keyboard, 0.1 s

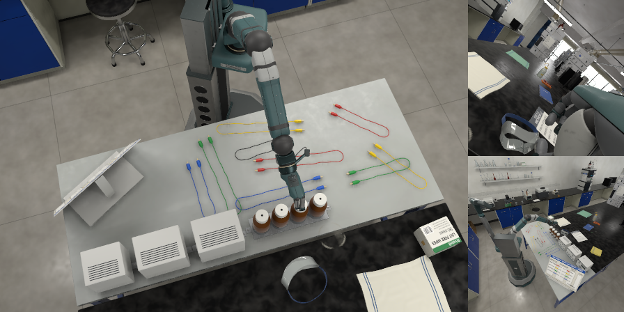R 186 1697 568, 12 94 -32, 19 -33 -92, 13, tips 17 27 107, 17 67 108, 6 43 74. Base. Camera 1943, -3 91 41, 100 3 0

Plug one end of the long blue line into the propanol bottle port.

B -27 -1 3.2
